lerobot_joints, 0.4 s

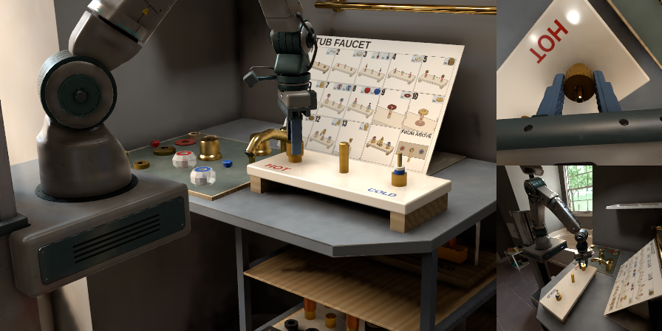R joints 28 37 28 111 -27 38 -124, 532 -49 93, 0 0 -100, 64 77 0, 34. Torso joints 568. Base. Camera -557 -961 496, 69 66 -30, 68 -73 -4
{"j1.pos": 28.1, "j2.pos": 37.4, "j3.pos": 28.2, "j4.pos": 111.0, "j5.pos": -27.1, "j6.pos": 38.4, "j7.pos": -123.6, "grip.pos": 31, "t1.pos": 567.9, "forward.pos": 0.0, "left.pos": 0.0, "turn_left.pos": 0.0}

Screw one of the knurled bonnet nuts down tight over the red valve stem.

{"j1.pos": 22.9, "j2.pos": 36.0, "j3.pos": 21.3, "j4.pos": 111.1, "j5.pos": -20.4, "j6.pos": 36.8, "j7.pos": -101.5, "grip.pos": 22, "t1.pos": 567.9, "forward.pos": 0.0, "left.pos": 0.0, "turn_left.pos": 0.0}
